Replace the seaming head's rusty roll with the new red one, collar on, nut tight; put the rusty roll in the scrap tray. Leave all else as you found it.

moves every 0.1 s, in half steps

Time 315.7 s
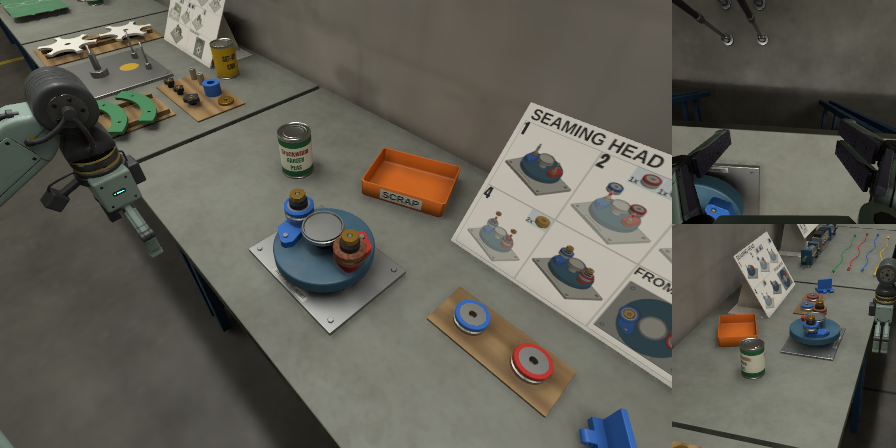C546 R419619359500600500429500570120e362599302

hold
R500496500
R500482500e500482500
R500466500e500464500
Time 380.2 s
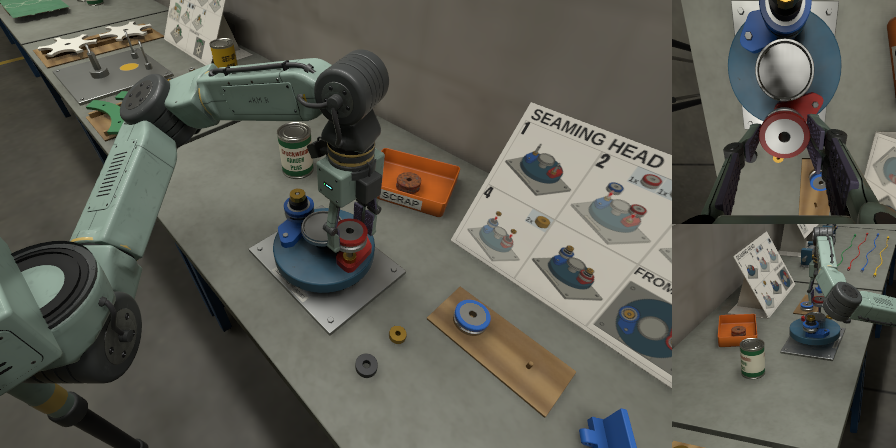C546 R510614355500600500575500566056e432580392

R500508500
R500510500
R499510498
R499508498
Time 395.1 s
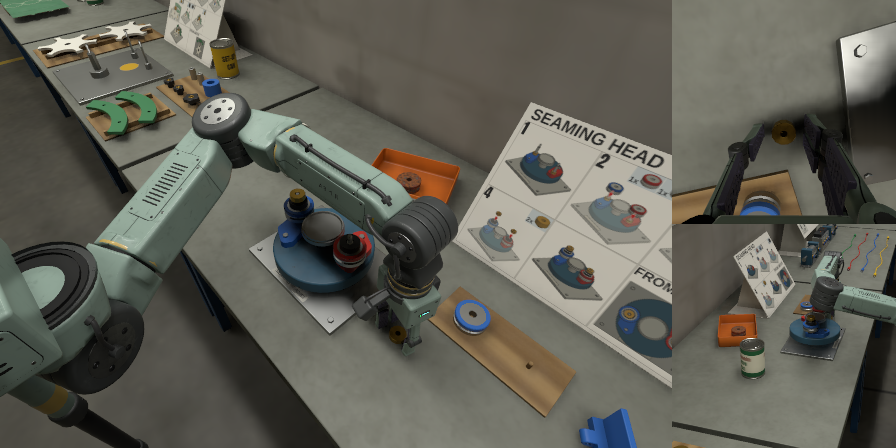C546 R530646327500600500456500590050e461585385

hold
hold
hold
hold
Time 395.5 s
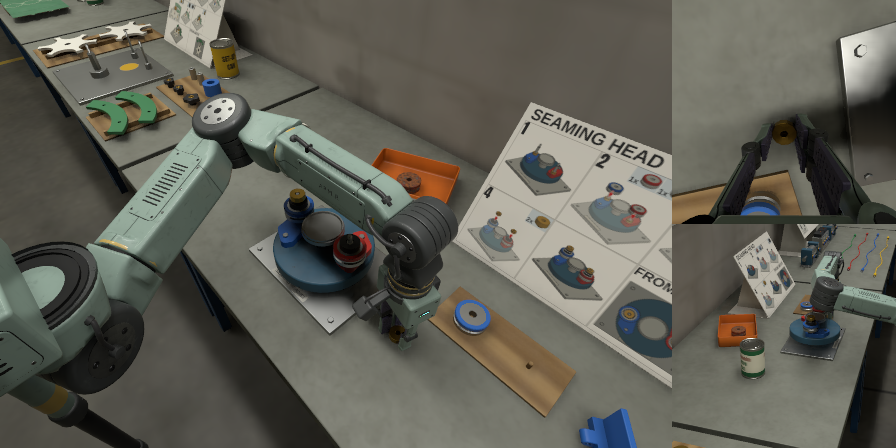C546 R530646327500600500456500590029e461585385

hold
hold
hold
hold
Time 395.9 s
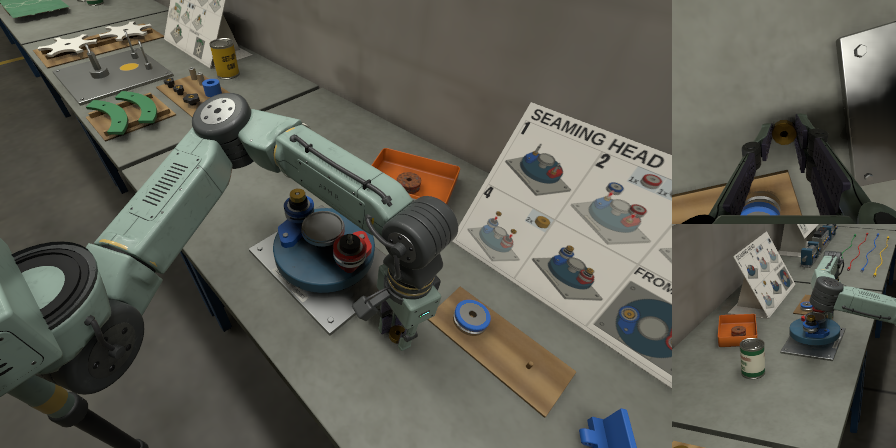C546 R530646327500600500456500590028e461585385

hold
hold
R500482500
R500460500500492500500e494476496
R497432503500462500500e487452490
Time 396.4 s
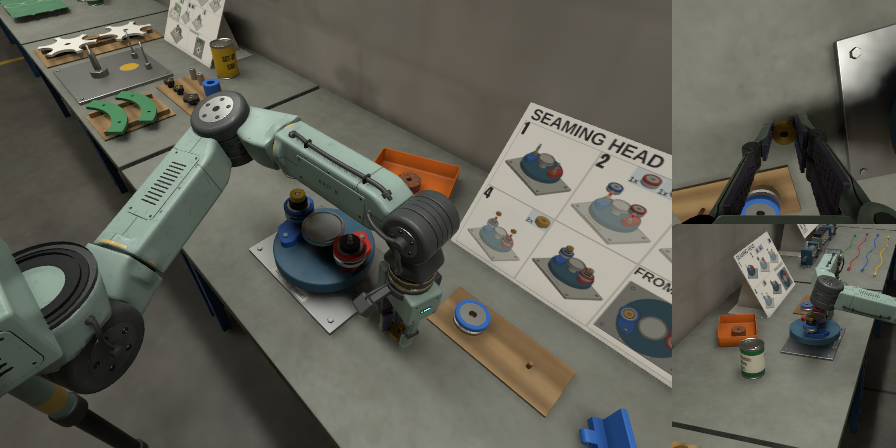C546 R530643327500600500455500589028e460583385

R494410507500432500500e486456491
R491394514500412500500e480460493
R485398523500408500500e472458494
R475400535500402500500e461464500
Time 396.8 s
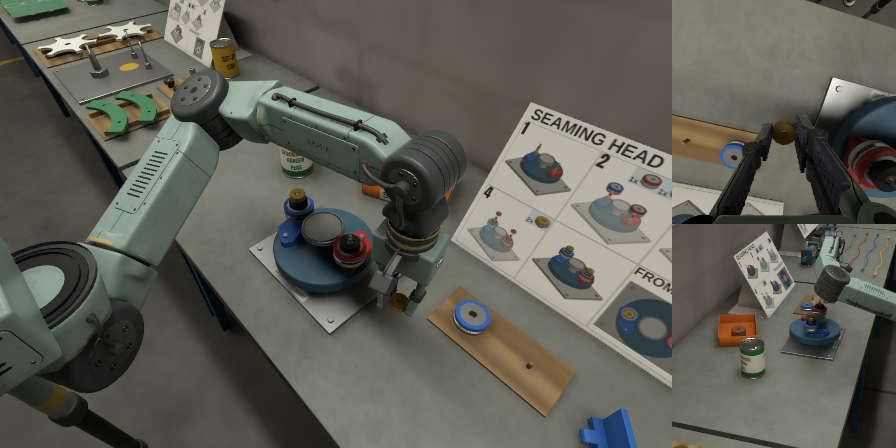C546 R528622330501600500413500549028e456573383

R465410548500402500500
R453430568499402503500e433474509
R445450579499402503500e422488515
R443482580500410500500
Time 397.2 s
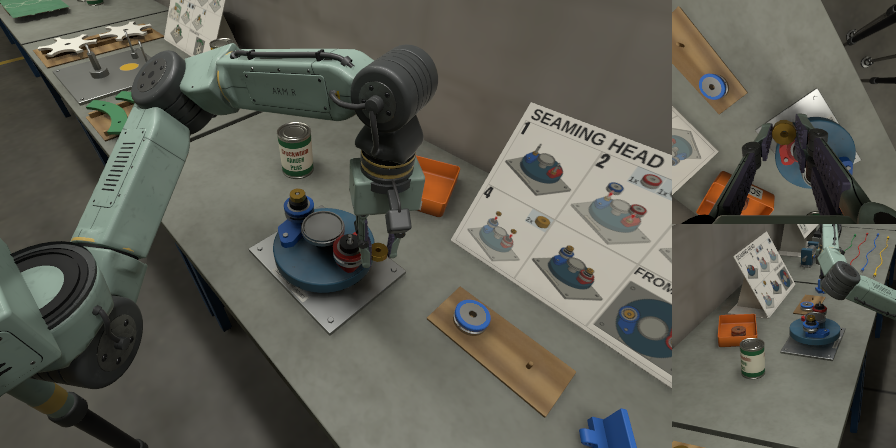C546 R519606342500600500402500481028e442568385

R446504577501418502500
R461518554501448502500
R480524531501476502500
R492518512
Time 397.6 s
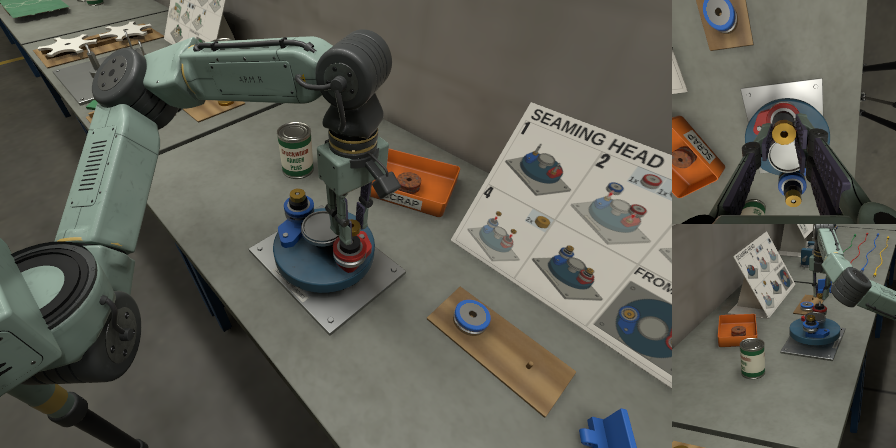C546 R510609354500600500418500443028e428568387

R497506503500498500500
hold
hold
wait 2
R500502500
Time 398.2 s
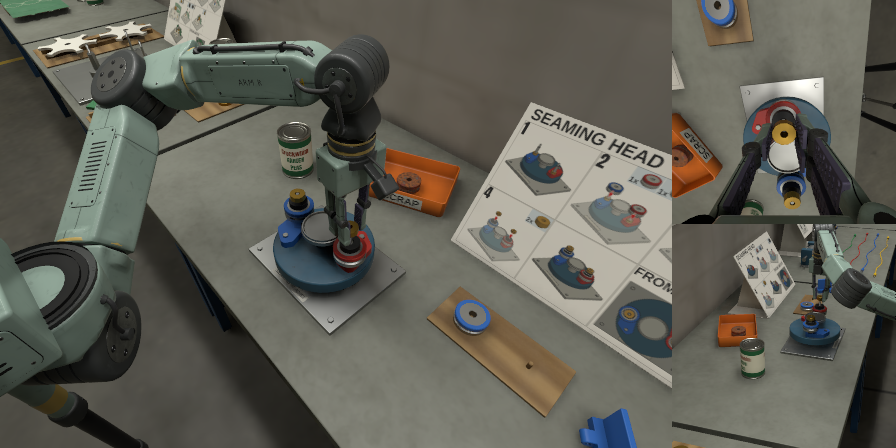C546 R510610355500600500418500442028e428568387

R501506502
R501508502
R500510500
R499510498
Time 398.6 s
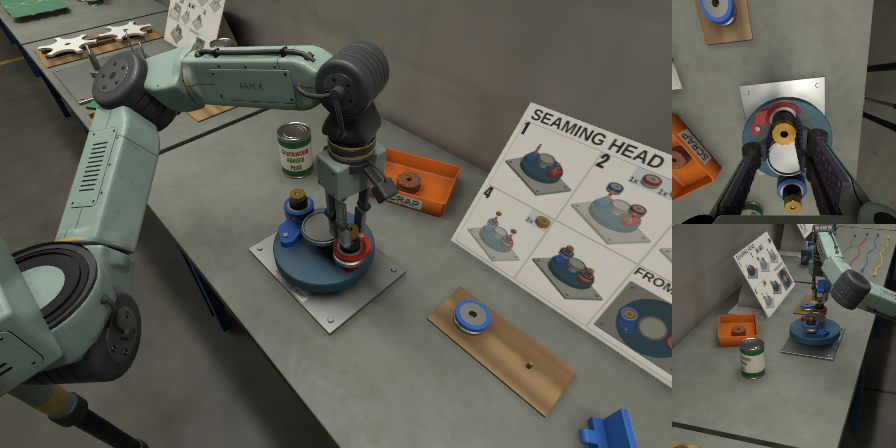C546 R510612355500600500418500442028e428569388

R500508500
R502508499
R502508499
R500510500
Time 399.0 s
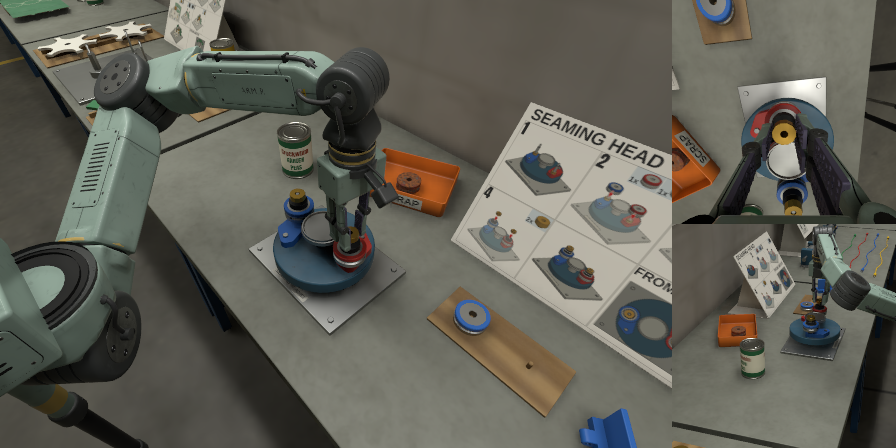C546 R510613355500600500418500442028e428570388

R500508500
hold
hold
R500504500500546500500
R500504500500594500500e515542518
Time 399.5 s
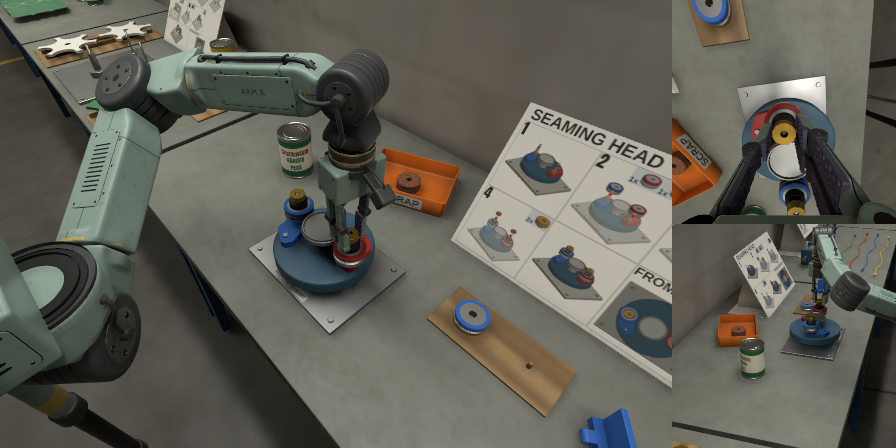C546 R510614355500600500412500452028e429572389

R500504500500614500500
R500504500500618500500e513532512
R500504500500616500500e505518507
R500504500500618500500e498502501
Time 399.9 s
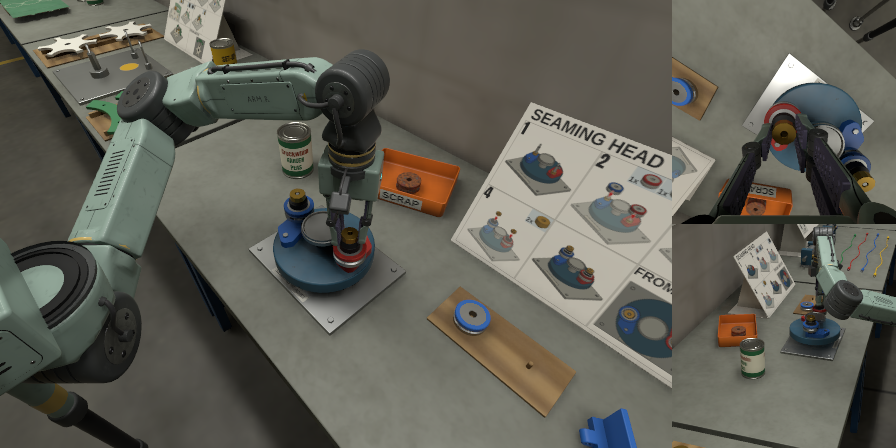C546 R510614355500600500406500533028e432579391

R500504500500616500500e499506503
R500504500500616500500e498502501
R500504500500618500500e493494498
R500504500500616500500e498502501
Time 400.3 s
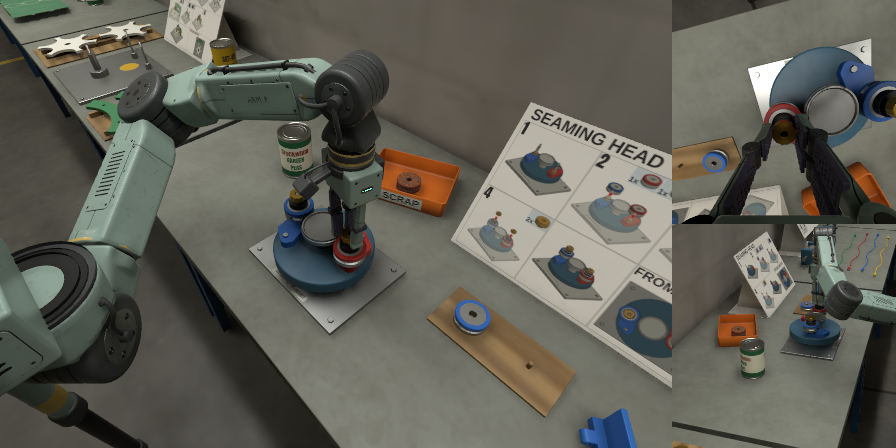C546 R510614355500600500461500592028e431578391

R500504500500616500500e498500501
R500504500498616501500e498502501
R500504500500616500500e498502501
R500504500500618500500e498502501
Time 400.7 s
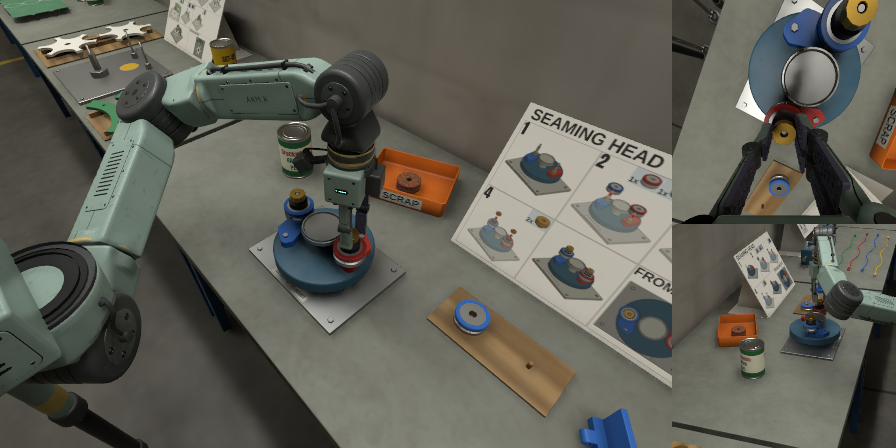C546 R510614355500600500543500590028e431578391

R500504500500618500500e501506502
R500504500500616500500e500500500
R500504500500618500500e503506501
R500504500500618500500e500500500
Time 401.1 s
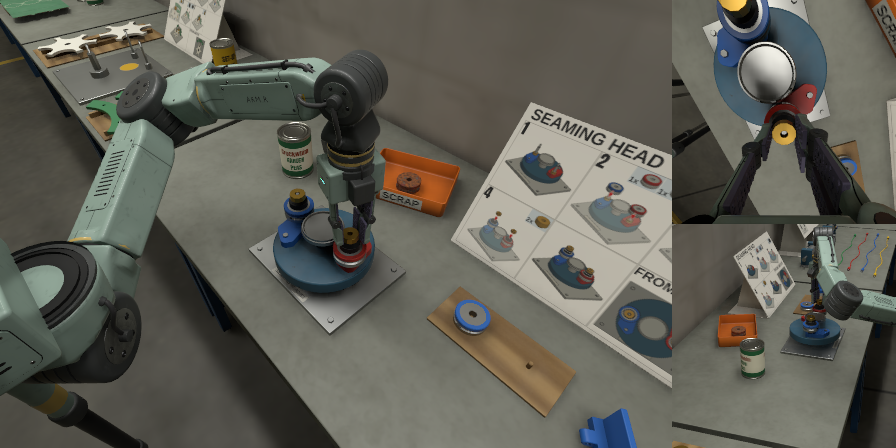C546 R510614355501600500596499529028e431579391

R500504500500618500500e500500500
R500506500500616500500e503504501
R500504500500616500500e500500500
R500504500500616500500e503504501
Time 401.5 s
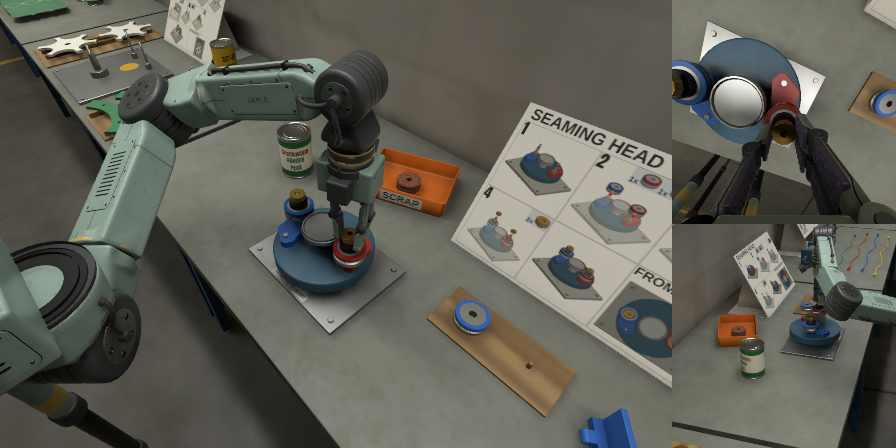C546 R510614355500600500585500448028e431579391

R500506500500618500500e499496498
R500506500500618500500e502502499
R500506500500616500500e500502500
R500506500501608502500e510518505
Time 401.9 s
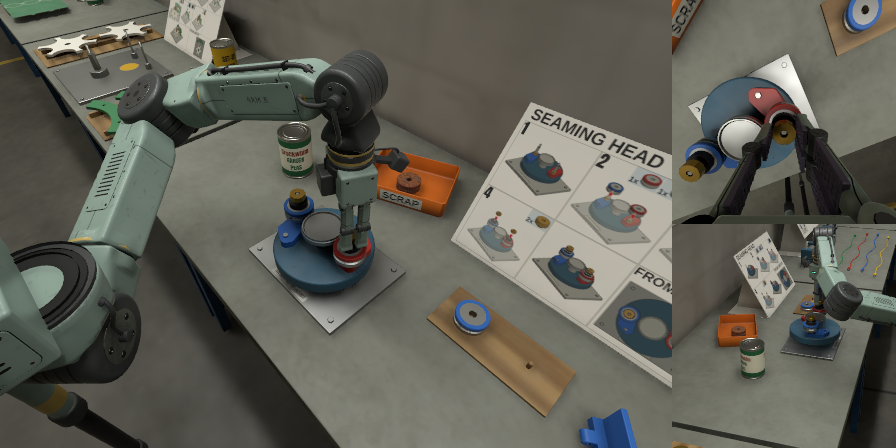C546 R510614355500600500527500404028e431579391

R500504500501568502500
R500504500500530500500
hold
hold
